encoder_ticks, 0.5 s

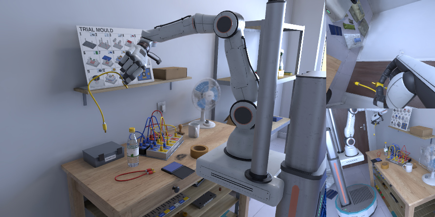R joints -6 10 91 -89 -114 55, 535 262 480, 34 59 -73, -86 51 1, 0, tips 26 51 154, 26 79 157, 9 64 89, -14 61 79, -32 59 72. Torso joints 554. Base. Camera -324 932 641, 65 -71 -25, -74 -68 0
1981,2166,3080,1035,755,2674,0,26,51,154,26,79,157,9,64,89,-14,61,79,-32,59,72,554,0,0,2048

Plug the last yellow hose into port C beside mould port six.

1979,2167,3080,1035,757,2674,0,28,67,145,28,66,152,9,64,87,-15,62,78,-32,60,70,554,-5,-125,2047
